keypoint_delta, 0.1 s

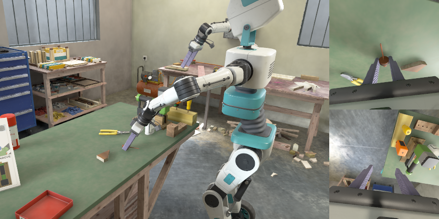R 155 318 1723, -39 90 21, -48 0 -88, 75. L -161 659 1212, -46 88 11, -23 0 -97, 31. Base. Camera 1429, 2 35 94, 100 -5 0

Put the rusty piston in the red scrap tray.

R500500500500501500500501500 L500493500507500530493500470 B500500500
